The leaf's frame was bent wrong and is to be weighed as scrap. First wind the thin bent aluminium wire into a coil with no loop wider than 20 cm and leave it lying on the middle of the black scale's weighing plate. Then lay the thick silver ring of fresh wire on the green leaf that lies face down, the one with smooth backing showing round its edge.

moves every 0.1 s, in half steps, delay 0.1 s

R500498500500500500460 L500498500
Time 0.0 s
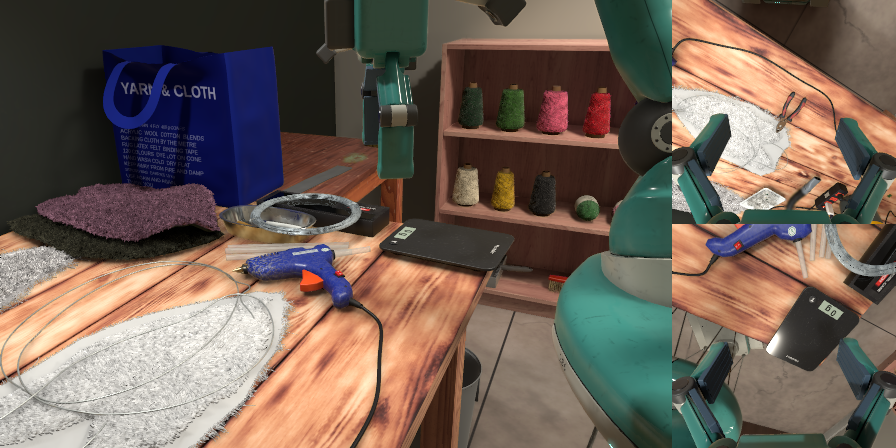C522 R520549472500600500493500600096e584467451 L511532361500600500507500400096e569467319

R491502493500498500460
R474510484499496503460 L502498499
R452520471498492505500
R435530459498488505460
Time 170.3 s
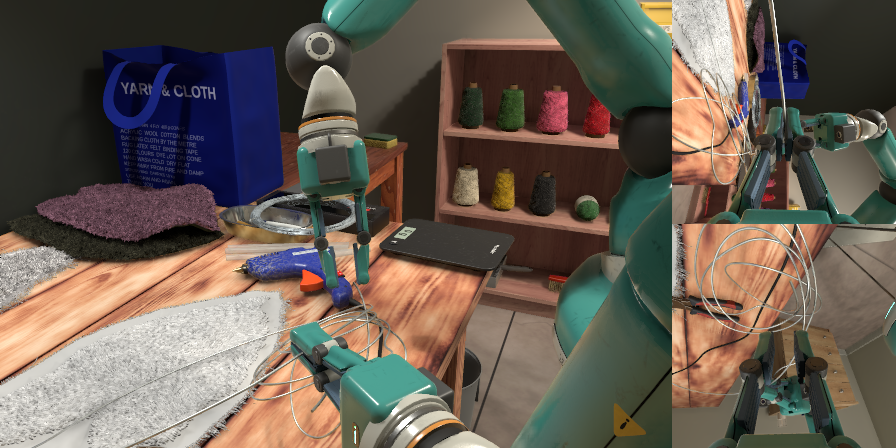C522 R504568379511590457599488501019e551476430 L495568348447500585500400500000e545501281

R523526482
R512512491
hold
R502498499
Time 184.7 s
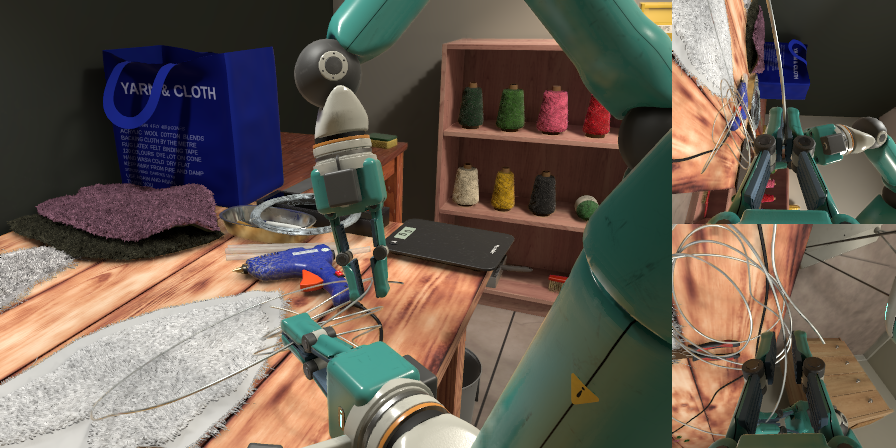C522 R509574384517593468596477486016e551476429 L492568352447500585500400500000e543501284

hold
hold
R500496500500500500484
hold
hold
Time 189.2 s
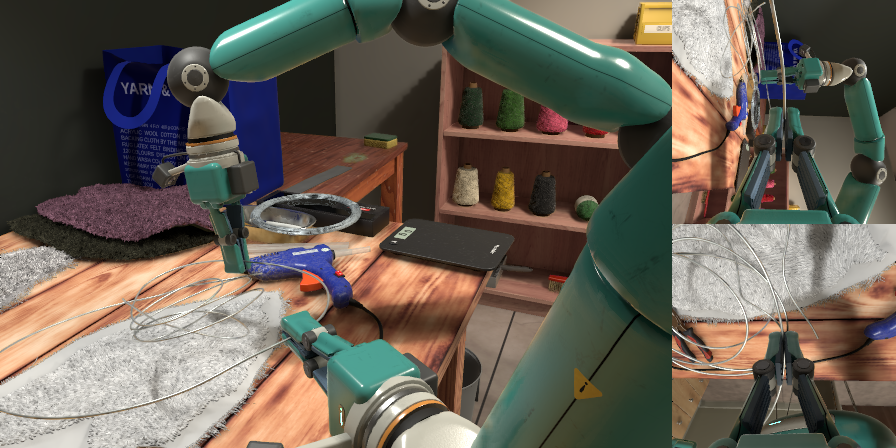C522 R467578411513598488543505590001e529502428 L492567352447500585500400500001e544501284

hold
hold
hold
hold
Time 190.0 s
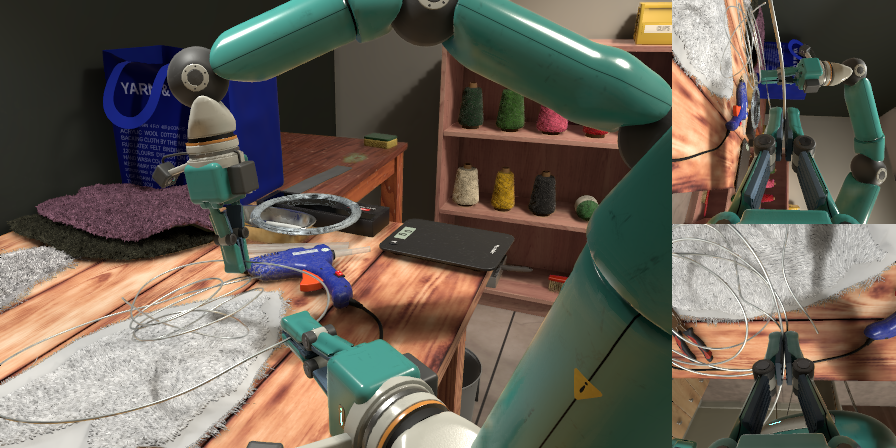C522 R467578411513598488543505590001e529502428 L492567352447500585500400500001e544501284

hold
hold
hold
hold
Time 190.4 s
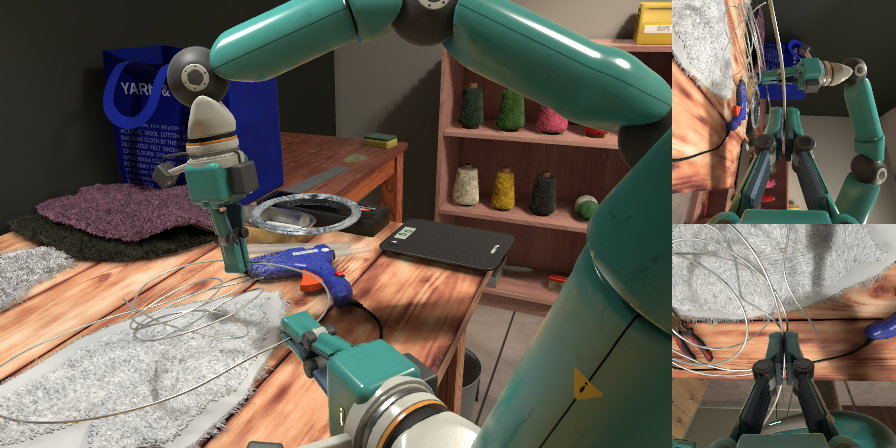C522 R467578411513598488543505590001e529502428 L492567352447500585500400500001e544501284

hold
hold
hold
hold
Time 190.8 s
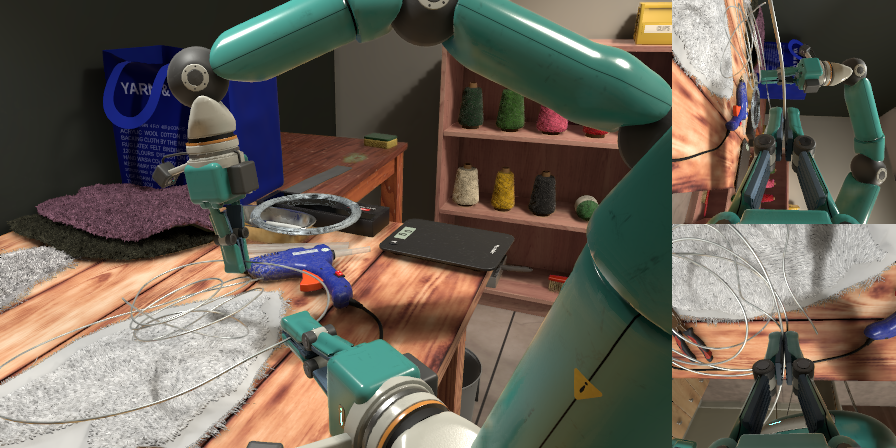C522 R467578411513598488543505590001e529502428 L492567352447500585500400500001e544501284

hold
hold
R495496493501478502500 L509496501
R487496484501452504500 L516496502
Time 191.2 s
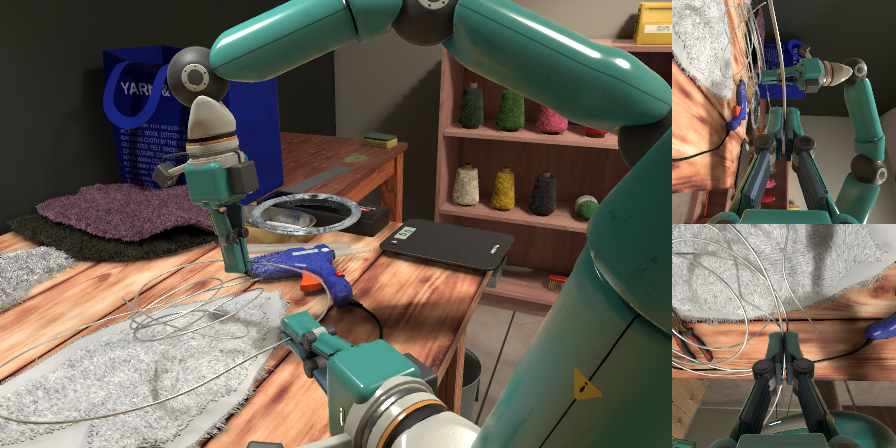C522 R467578411513598488541505591001e529502428 L493567352447500585500400500001e544501284

R479498468501428504500 L518496502
R471500458500410506500 L518496502
R472502451499402509500 L518498502
R477500447498400512500 L519498503
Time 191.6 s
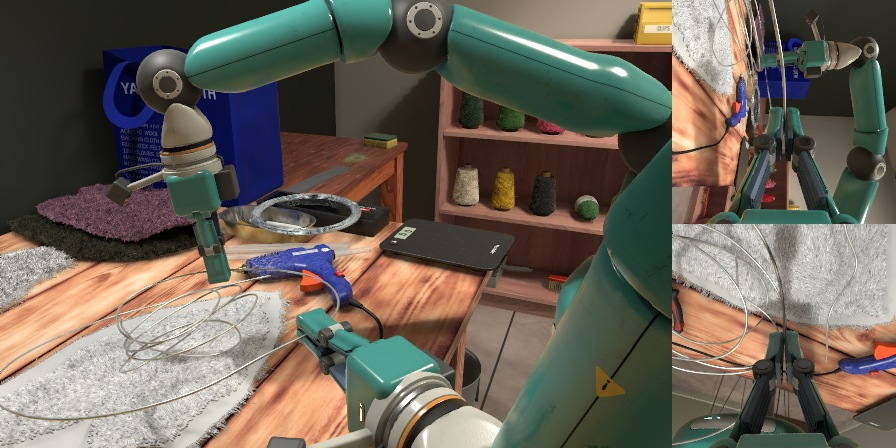C522 R462578404513599496485506599001e525509420 L496567352447500585500400500001e544500283

R483498445498398512500 L519496503
R486498443495398510500 L516496502
R493500443493398509500
R500500446491398510500 L506498500
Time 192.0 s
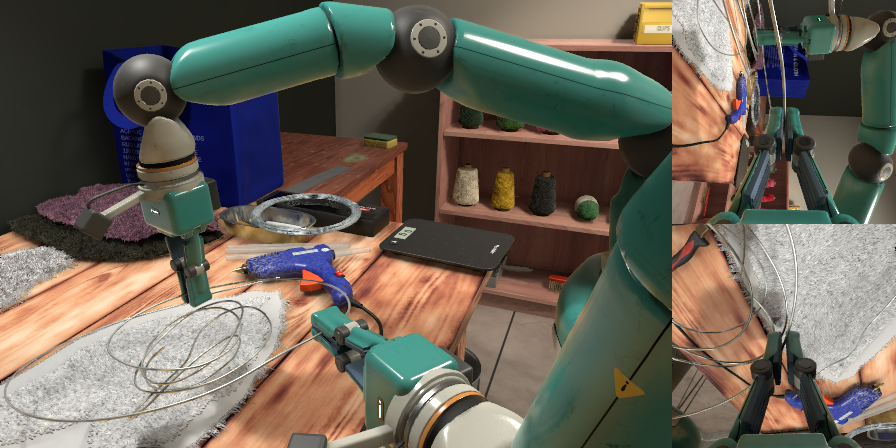C522 R458579391507600502421504561004e523513410 L499567353447500585500400500001e545499283

R511496453488398509500
R521494460487398505500 L504496500
R529492465484398504500
R533490470486398501500
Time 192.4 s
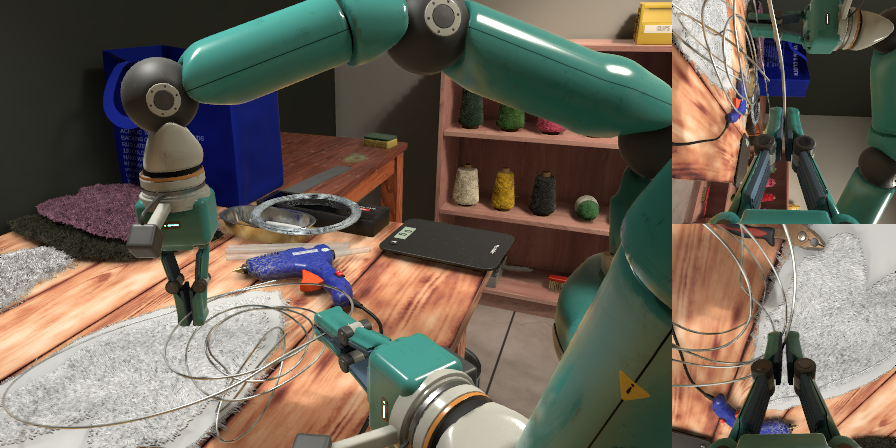C522 R461579381502600496400502490003e526508407 L500567353447500585500400500001e545499283

R537488475487398499500
R538488476490400497500
R535490484493418498500
R527492492496442500500
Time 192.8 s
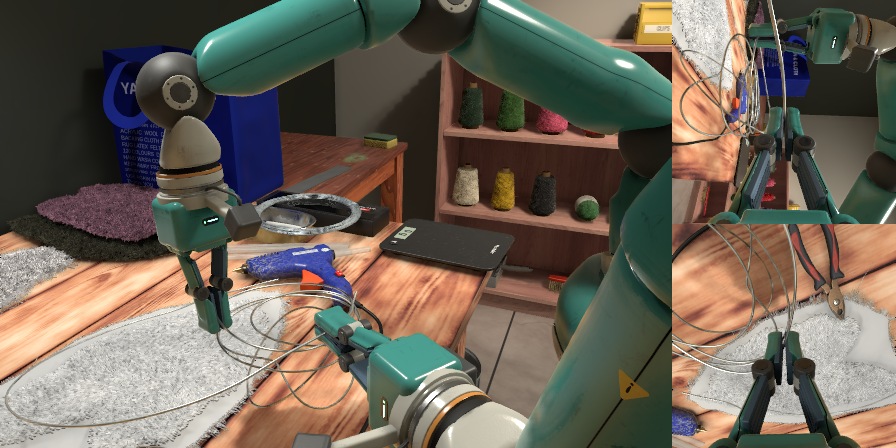C522 R467577376507599491427499432002e528503408 L500567353447500585500400500001e545499283

R514494497496468501500
R504498499498486501500
hold
R503498501
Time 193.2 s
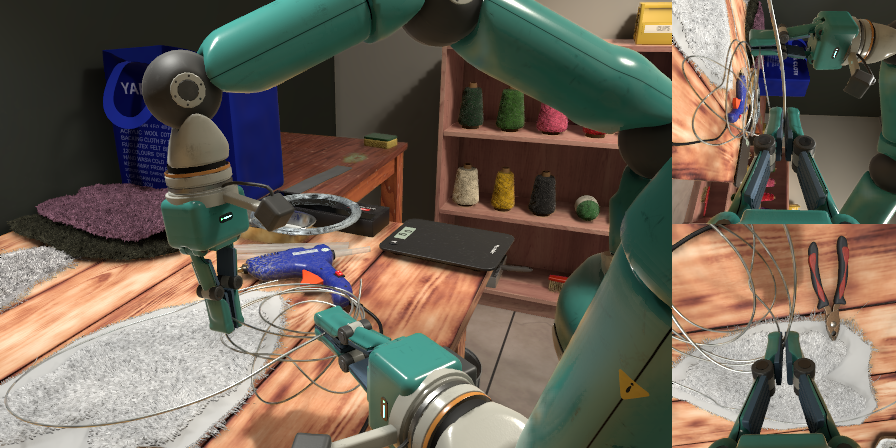C522 R471577374509599491448497414002e529501408 L500567353447500585500400500001e545499283

R503496501
hold
hold
hold
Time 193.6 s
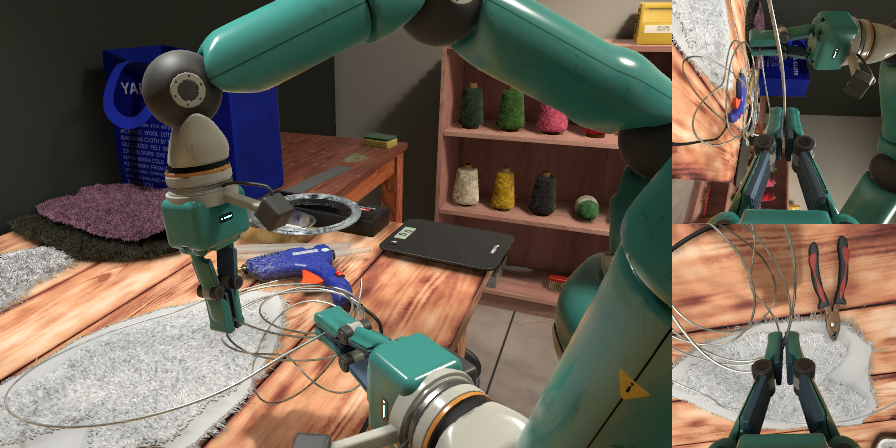C522 R471577375509599491448497415002e529501408 L500567353447500585500400500001e545499283

hold
R503496501500498500500
hold
R500498506502512499500
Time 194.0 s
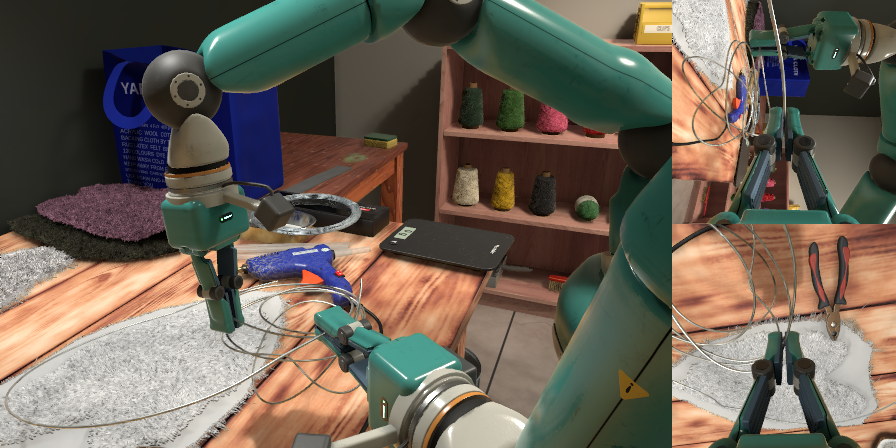C522 R471577375510599491448497415002e529501408 L500567353447500585500400500001e545499283

R497498519502536499500
R497498531504560499500
R498498539504576500500
R502498542507582502500
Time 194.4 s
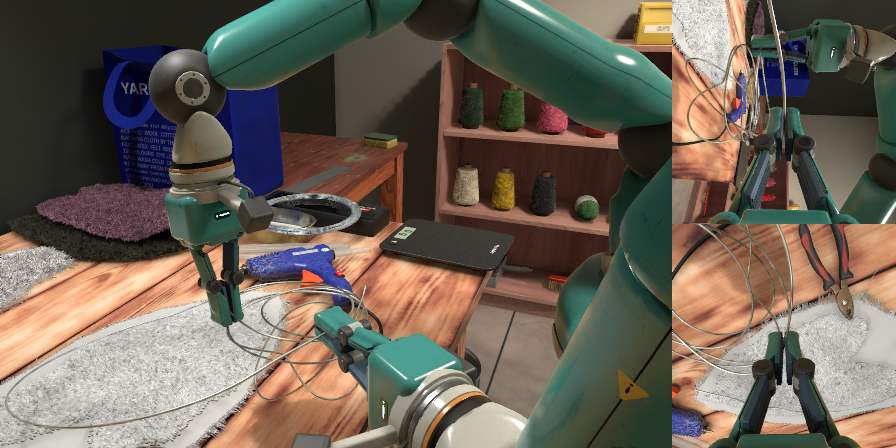C522 R470577380507599490422500438001e530499410 L500567353447500585500400500001e545499283

R505498545509584501500
R507498546510584498500
R511496545512584497500
R512496542511578496500
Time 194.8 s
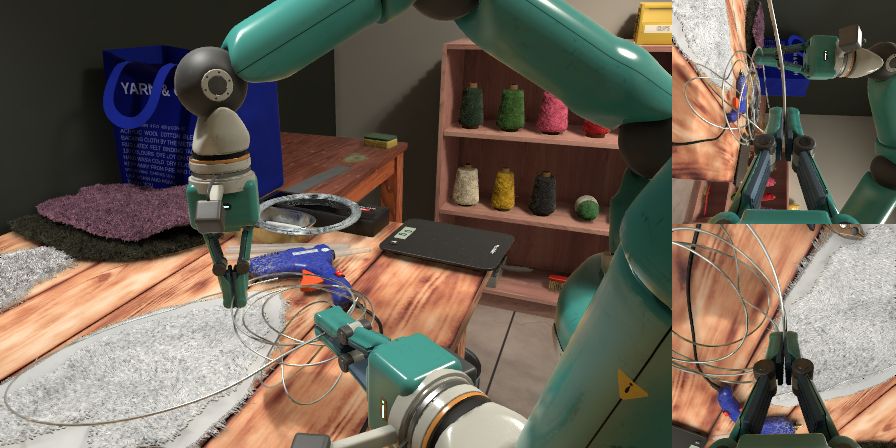C522 R471577388502600493401502490000e532494417 L500567353447500585500400500001e545499283

R513496538509568496500
R510498526507548497500
R507498512504522499500
hold
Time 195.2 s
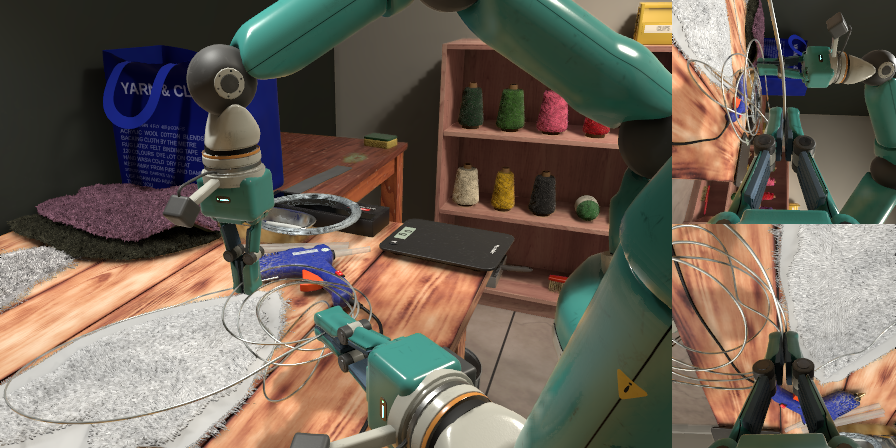C522 R473577396503600499409503541001e534492420 L500567353447500585500400500001e545499283

hold
hold
R500496500500500500515
hold
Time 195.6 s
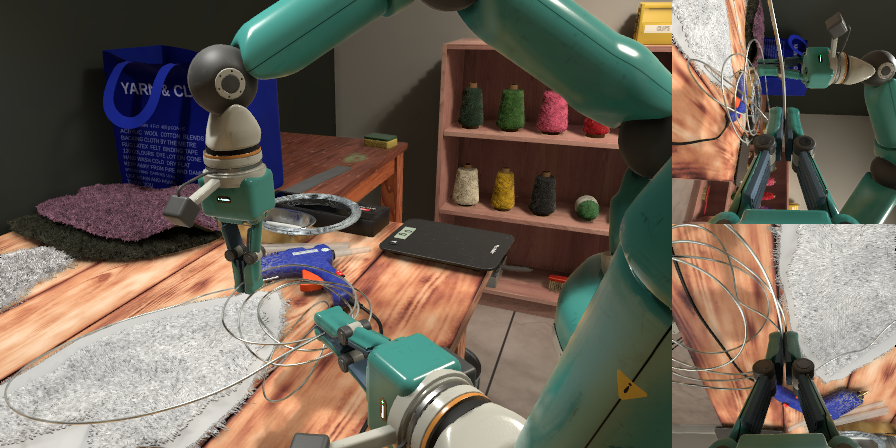C522 R473577397503600499409503541001e534492420 L500567353447500585500400500001e545499283

hold
R502498499
hold
hold
